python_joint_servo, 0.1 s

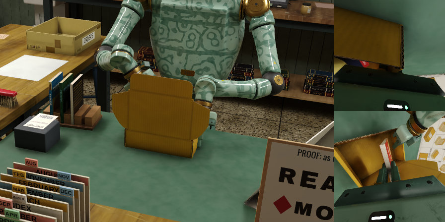R joints 45 18 -36 91 101 -105 76, 497 -35 148, 0 64 -77, 1 77 64, 10. L joints 34 25 -57 102 40 -96 86, 491 120 19, 51 0 -86, 0 100 0, 9. Torso joints 358. Base. Camera 2016 378 839, -88 -22 -41, -26 96 5
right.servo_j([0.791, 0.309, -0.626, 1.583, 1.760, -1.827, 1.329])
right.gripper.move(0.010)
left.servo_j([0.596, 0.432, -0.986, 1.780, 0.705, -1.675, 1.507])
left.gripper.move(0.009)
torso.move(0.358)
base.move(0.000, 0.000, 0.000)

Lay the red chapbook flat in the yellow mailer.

right.servo_j([0.780, 0.259, -0.643, 1.538, 1.694, -1.786, 1.297])
right.gripper.move(0.000)
left.servo_j([0.596, 0.432, -0.988, 1.780, 0.699, -1.674, 1.508])
left.gripper.move(0.000)
